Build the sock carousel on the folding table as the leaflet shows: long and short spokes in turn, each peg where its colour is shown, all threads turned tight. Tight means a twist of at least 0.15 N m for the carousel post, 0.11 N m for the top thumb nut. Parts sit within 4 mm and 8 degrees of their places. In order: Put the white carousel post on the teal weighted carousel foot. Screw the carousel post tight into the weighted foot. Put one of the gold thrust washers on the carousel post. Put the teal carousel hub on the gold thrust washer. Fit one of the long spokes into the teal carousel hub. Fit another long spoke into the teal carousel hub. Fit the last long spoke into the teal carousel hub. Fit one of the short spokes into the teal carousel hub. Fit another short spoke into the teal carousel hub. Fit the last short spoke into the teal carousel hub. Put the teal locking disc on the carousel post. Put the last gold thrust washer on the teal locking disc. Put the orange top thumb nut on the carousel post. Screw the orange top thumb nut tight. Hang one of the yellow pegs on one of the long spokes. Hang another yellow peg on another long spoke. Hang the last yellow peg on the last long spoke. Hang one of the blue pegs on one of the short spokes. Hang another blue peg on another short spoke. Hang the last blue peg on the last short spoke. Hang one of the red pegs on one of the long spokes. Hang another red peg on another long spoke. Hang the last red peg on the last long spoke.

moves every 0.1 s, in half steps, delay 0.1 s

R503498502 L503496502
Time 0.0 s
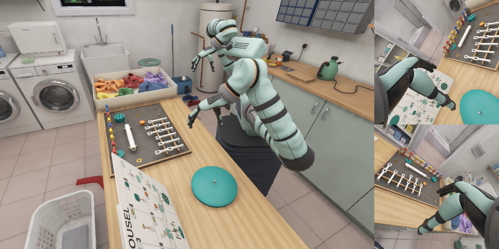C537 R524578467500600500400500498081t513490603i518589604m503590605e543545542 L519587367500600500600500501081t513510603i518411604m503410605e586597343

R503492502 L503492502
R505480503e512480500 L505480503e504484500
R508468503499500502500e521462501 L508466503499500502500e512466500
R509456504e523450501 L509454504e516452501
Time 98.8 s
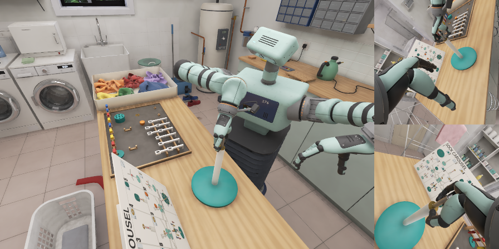C537 R533606359507599493441498419015t514520591i514557592m505537553e500569442 L585585321500600499597500478081t513510603i518411604m503410605e664567351

Rm500500505
Rt500499500i500503500m500500505
Rm500500505
hold
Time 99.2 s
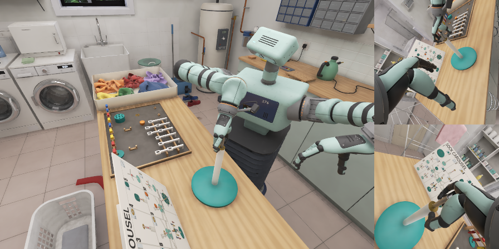C537 R533606359507599493441498419023t513515591i514564591m505537559e500569442 L585585321500600499597500478081t513510603i518411604m503410605e664567351

R500492504m500500503
R500474504
R500452504
R503432504
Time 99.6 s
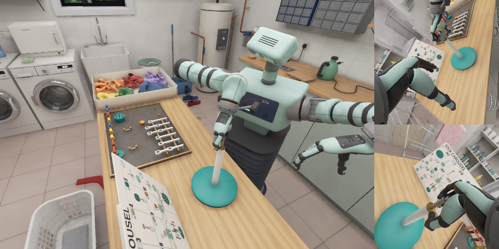C537 R533601359507599493441498419023t513515591i514564591m505537562e501567443 L585585321500600499597500478081t513510603i518411604m503410605e664567351

R501420503
R500430504
R500450504
R500472504
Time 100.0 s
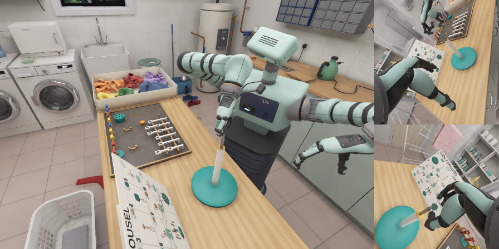C537 R533588359507599493441498419023t513515591i514564591m505537562e504561443 L585585321500600499597500478081t513510603i518411604m503410605e664567351

hold
hold
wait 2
Rt500499503i500503505m500500504
Rt501492510i500511512m499502518
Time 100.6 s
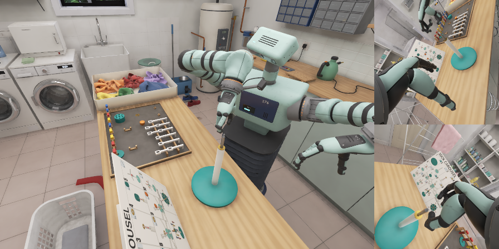C537 R533586359507600493441498419023t513515591i514564592m505537562e505560443 L585585321500600499597500478081t513510603i518411604m503410605e664567351

Rt501483512i502519512m498519535
Rt500478509i504520507m498546537
Rm499545524
Rt499491500i503505500
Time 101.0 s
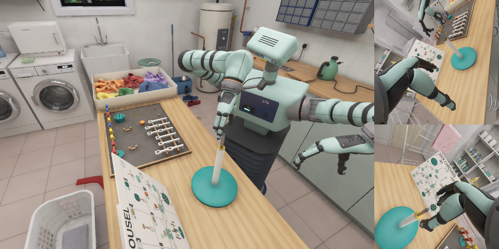C537 R533586359507600493441498419067t514496604i516586605m503565603e505560443 L585585321500600499597500478081t513510603i518411604m503410605e664567351

Rt499496499i501501500m500516500
hold
R496498507t500503501i500496501m500497500
R477498524500492504500t500504501i500495501m500496500
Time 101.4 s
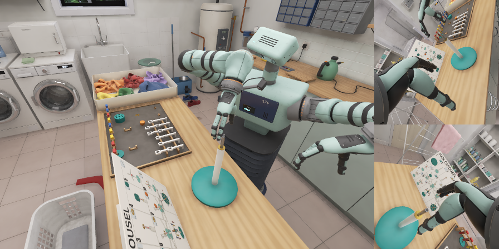C537 R533586359507600493441498419081t513490603i518588605m503587605e504560444 L585585321500600499597500478081t513510603i518411604m503410605e664567351

R455500545503482508500t500505501i500495501m500496500
R433506567505476512500t500505500i500496500m500498499
R416510583507474513500t500505501i500498501m500499500
R410518587505476512500t500502500i500499500m500499500
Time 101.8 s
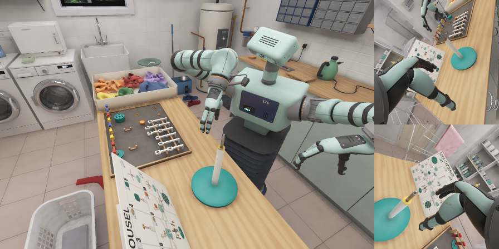C537 R521587370500600495453496412073t513496605i518582606m503583605e496563453 L585585321500600499597500478081t513510603i518411604m503410605e664567351

R410524587506480510500
R412530586505484507500
R413536584504488504500e467550593
R411538583504490504500
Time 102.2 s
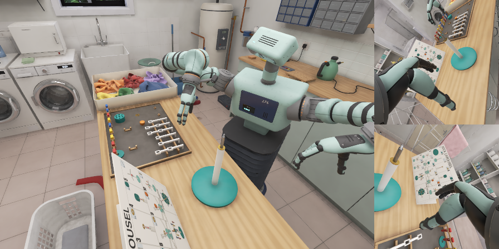C537 R501594388494600497467496406072t513498605i518581606m503582605e484572474 L585585322500600499597500478081t513510603i518411604m503410605e664567351

R411540583504492504500
R413540584503492504500
R413540584503492504500
R414538582503492504500
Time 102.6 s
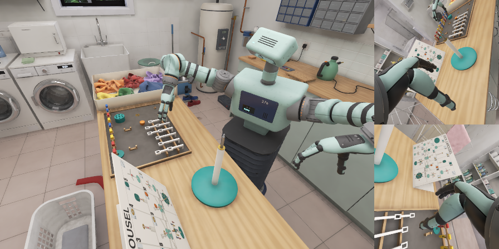C537 R478604408491600499474496403072t513497605i518582606m503582605e481582502 L584585322500600499597500478081t513510603i518411604m503410605e664567351

R414538582502492505500
R414540582504492506500
R415540580504492504500
R415538580503490504500
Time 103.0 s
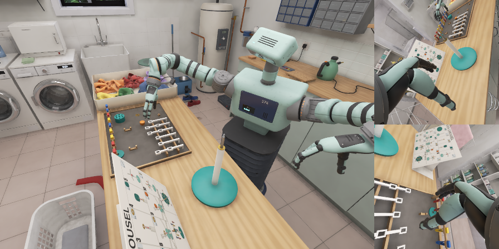C537 R459614425488599499481497402072t513497605i518582606m503582605e486583518 L584585322500600499597500478081t513510603i518411604m503410605e664567351

R414538582502490505500
R414538582502492505500
R417540581504492506500
R417540581504492506500
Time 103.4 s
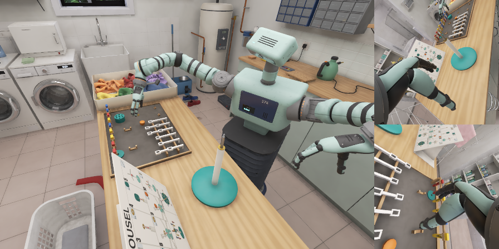C537 R441622440485599499487497401072t513497605i518582606m503582605e490582524 L584585322500600499597500478081t513510603i518411604m503410605e664567351

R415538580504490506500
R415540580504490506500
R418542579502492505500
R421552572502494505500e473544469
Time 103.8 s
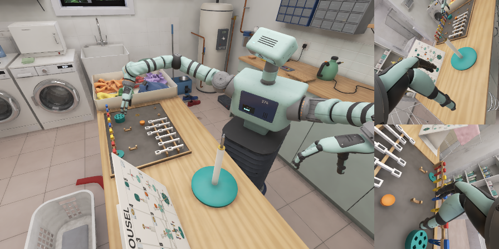C537 R421631458482598499494498400072t513497605i518582606m503582605e489586523 L584585322500600499597500478081t513510603i518411604m503410605e664567351

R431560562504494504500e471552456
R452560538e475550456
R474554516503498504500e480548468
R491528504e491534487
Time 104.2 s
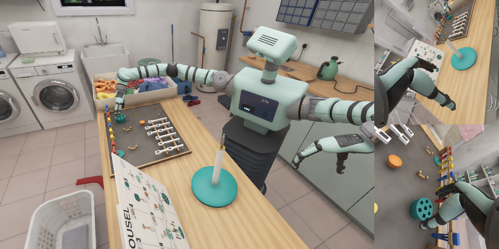C537 R407644469480598500498499400072t513497605i518582606m503582605e483596516 L584585322500600499597499478081t513510603i518411604m503410605e664567351

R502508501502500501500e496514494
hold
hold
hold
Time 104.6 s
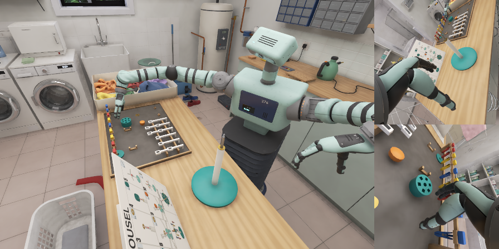C537 R406647469479598500498500400072t513497605i518582606m503582605e482600514 L584585322500600499597500478081t513510603i518411604m503410605e664567351

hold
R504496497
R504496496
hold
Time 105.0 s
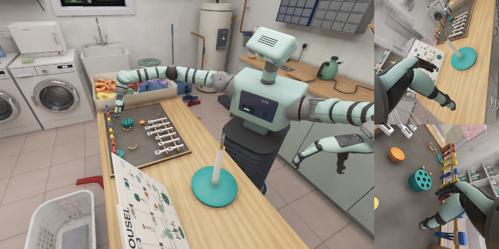C537 R407647469479598500498500400072t513497605i518582606m503582605e482600514 L584585322500600499597499478081t513510603i518411604m503410605e664567351

hold
R513466497498504499500
R522438491499510497500
R534444477496532489500
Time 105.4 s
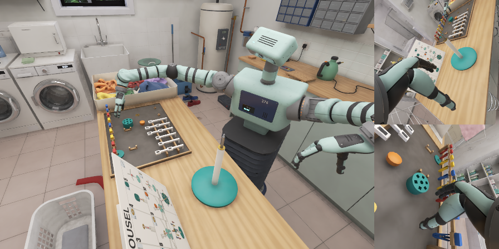C537 R408643468480598500495499400072t513497605i518582606m503582605e483598516 L584585322500600499597499478081t513510603i518411604m503410605e664567351

R543466459492556480500
R544492453491566478500
R540516455490564479500
R527536469494544486500
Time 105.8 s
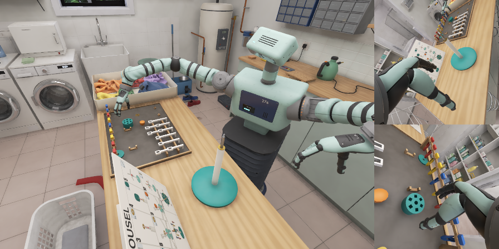C537 R418639459496600501450499413072t513497605i518582606m503582605e488589523 L584585322500600499597500478081t513510603i518411604m503410605e664567351

R514544485497522492500
R507530495497508496500
R504508500498502499500
hold
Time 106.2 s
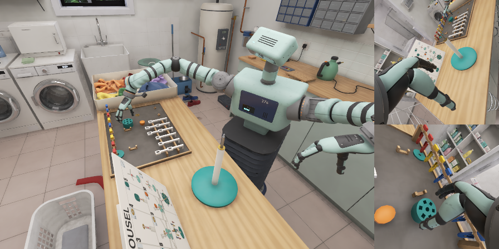C537 R420646456500600500442500419072t513497605i518582606m503582605e487590523 L584585322500600499597499478081t513510603i518411604m503410605e664567351

hold
hold
hold
R502516501t500505500i500496500m500495500
R502532501
